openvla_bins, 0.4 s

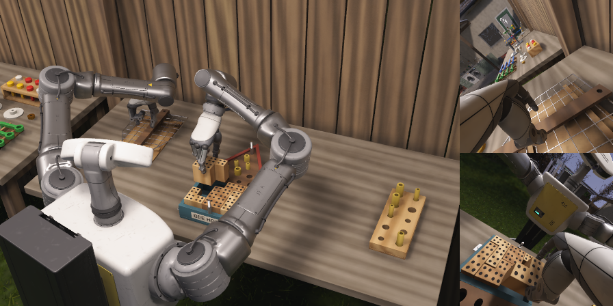R -60 30 1704, 4 81 59, -52 52 -68, 35, tips 13 15 134, 17 83 135, 7 49 68, -11 47 60. L -299 -107 2038, 4 80 60, 95 16 -28, 25, tips 14 -22 134, 17 -79 136, 6 -47 80, -11 -44 71. Base. Camera 1188, -4 -80 -60

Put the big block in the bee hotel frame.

126 134 131 127 126 126 47 128 128 128 128 128 128 128 128 128 128 128 128 128 128 128 128 128 128 63 128 128 128 128 128 128 128 128 128 128 128 128 128 128 128
